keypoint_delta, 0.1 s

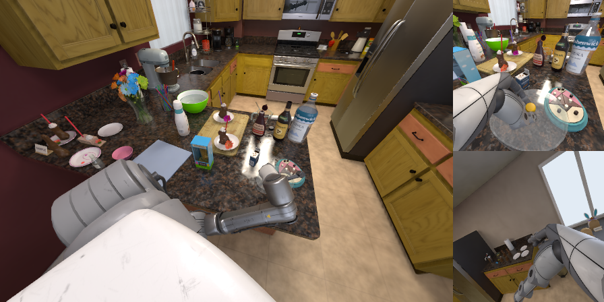R 553 33 -69, 46 42 78, 88 -13 -46, 104, tips 9 -10 133, 25 112 135, 7 113 135, -11 113 131. L 224 575 397, 50 83 24, 43 0 -90, 7, tips 16 -37 134, 16 -71 135, 7 -48 68, -11 -46 60. Base. Head 43 45. Camera 700, 0 71 70, 100 0 0

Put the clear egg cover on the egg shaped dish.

R500500500500500501500500500 L514500512502499484514499474t501484495i502516495m500500501r500501501 B500500500 E500500
